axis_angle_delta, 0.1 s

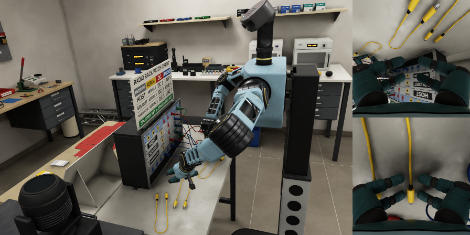R 325 -120 792, 0 0 -100, 99 -12 0, 21, tips 19 -19 109, 19 18 109, -19 19 108, -19 -19 108. L 365 246 925, 43 -48 -77, 74 68 0, 21, tips 19 18 109, 19 -19 109, -19 -19 109, -19 19 109. Base. Camera -21 1137 1607, 36 -85 -38, -93 -36 -8

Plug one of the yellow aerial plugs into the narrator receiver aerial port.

right position: 0.0 0.0 -0.3; rotation: -0.77 0.55 -0.32 0.2; gripper: 2.2; thumb: 0.0 0.0 0.1; index: 0.0 0.1 0.0; middle: 0.0 0.0 0.1; ring: 0.0 0.0 0.1
left position: 0.1 0.0 0.0; rotation: -0.02 1.00 -0.08 0.1; gripper: 2.0; thumb: 0.0 0.0 0.0; index: 0.0 0.0 0.0; middle: 0.0 0.1 0.0; ring: 0.0 0.0 0.0
base: 0.0 0.0 0.0
